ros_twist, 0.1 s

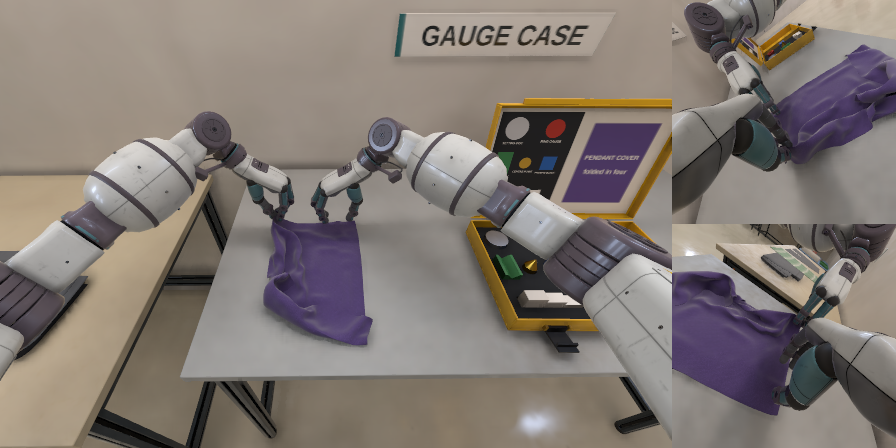R 792 -4 51, -1 3 -100, -4 100 3, 46, tips 21 25 153, 30 92 155, 5 91 155. L 781 162 69, -1 -2 -100, -3 100 -2, 0, tips 22 -52 152, 31 -68 155, 6 -62 152. Base. Head 0 45. Camera 212 0 592, 71 0 -70, 0 -100 0

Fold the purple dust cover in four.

right_twist: {linear: {x: -0.003, y: -0.008, z: -0.039}, angular: {x: 0.00, y: 0.00, z: 0.00}}
right_gripper: {position: 0.047}
right_thumb: {thumb_x: 0.000, thumb_y: 0.000, thumb_z: 0.000}
right_index: {index_x: 0.000, index_y: 0.000, index_z: 0.000}
right_middle: {middle_x: 0.000, middle_y: 0.000, middle_z: 0.000}
left_twist: {linear: {x: 0.000, y: 0.000, z: -0.019}, angular: {x: 0.00, y: 0.00, z: 0.00}}
left_gripper: {position: 0.000}
left_thumb: {thumb_x: 0.000, thumb_y: 0.000, thumb_z: 0.000}
left_index: {index_x: 0.000, index_y: 0.000, index_z: 0.000}
left_middle: {middle_x: 0.000, middle_y: 0.000, middle_z: 0.000}
cmd_vel: {linear: {x: 0.000, y: 0.000}, angular: {z: 0.00}}
head: {pan: 0.00, tilt: 0.00}
